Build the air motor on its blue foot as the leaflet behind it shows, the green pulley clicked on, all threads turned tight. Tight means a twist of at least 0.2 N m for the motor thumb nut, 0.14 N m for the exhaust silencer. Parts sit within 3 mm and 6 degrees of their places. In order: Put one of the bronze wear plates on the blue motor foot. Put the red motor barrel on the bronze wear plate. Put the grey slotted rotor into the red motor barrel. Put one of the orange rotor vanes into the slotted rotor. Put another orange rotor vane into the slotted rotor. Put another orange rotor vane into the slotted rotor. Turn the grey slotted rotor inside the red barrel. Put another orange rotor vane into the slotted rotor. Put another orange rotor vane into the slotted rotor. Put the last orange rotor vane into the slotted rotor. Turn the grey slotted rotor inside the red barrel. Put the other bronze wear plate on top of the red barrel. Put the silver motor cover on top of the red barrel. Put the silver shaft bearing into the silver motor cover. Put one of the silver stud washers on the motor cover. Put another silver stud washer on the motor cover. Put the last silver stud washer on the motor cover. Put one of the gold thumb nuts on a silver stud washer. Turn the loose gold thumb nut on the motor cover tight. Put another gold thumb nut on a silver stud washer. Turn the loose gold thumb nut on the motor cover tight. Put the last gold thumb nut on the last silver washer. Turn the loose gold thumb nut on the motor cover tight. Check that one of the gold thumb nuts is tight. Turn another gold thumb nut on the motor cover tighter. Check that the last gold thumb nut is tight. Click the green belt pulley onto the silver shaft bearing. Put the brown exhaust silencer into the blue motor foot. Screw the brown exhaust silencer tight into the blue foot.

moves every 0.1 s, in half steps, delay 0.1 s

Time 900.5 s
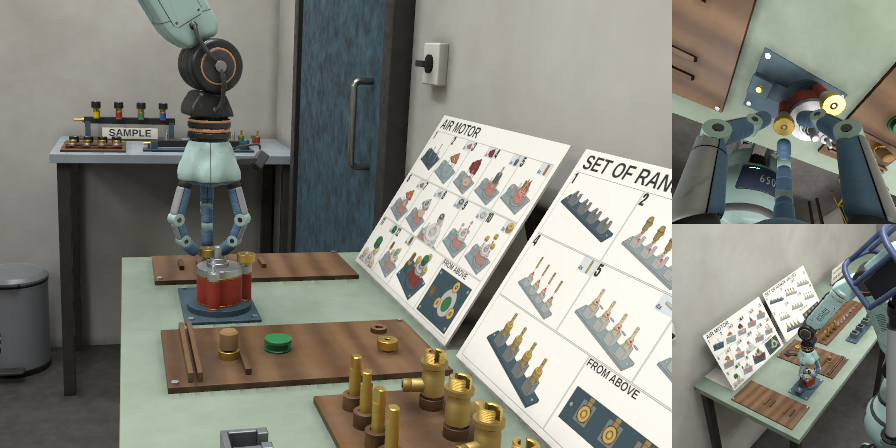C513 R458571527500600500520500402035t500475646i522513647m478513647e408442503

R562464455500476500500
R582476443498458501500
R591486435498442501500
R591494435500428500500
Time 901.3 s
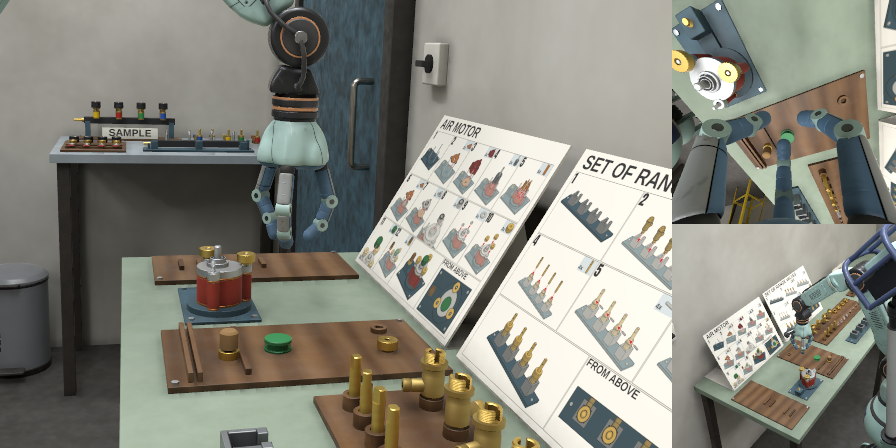C513 R491562503499600500584501446036t500474646i522513647m477513647e422448496

R591520435499412498500
R588532437499422498500
R579550445499436498500
R562568455499450498500
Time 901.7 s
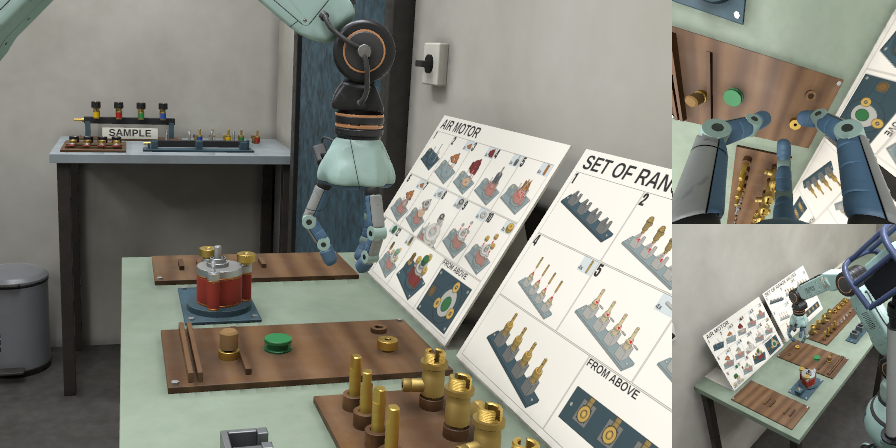C513 R511566489499600500600501507036t500474646i522513647m477513647e437460491

R541570470499468498500
R521560485499484498500
R507536496499494498500
R500516500
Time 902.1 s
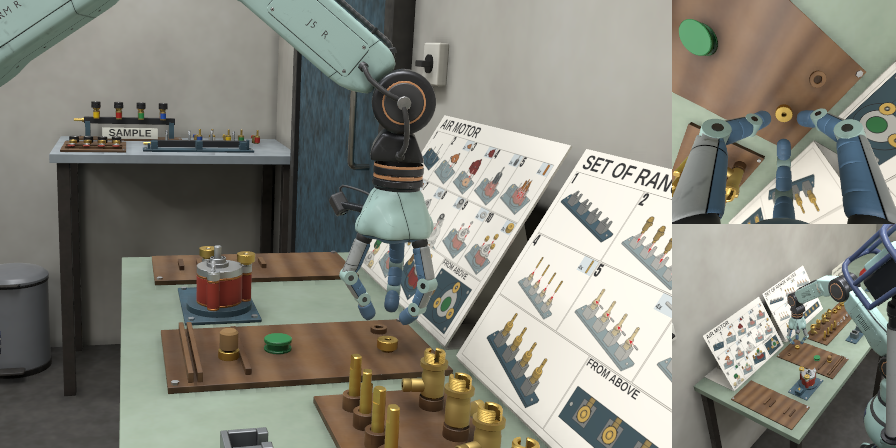C513 R521580482499600500595501533036t500474646i522513647m477513647e447472488

hold
hold
hold
R500514500
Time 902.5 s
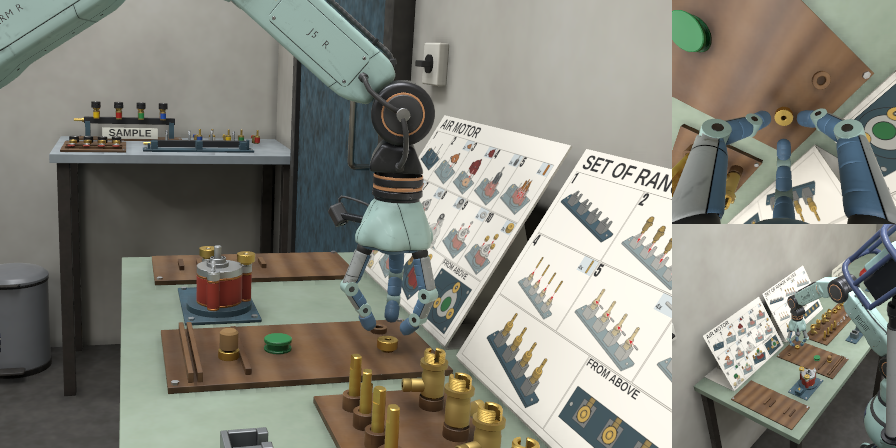C513 R521582482500600499594500533036t500474646i522513647m477513647e448473488

R500530500
R500532500
R497526499
R497516499
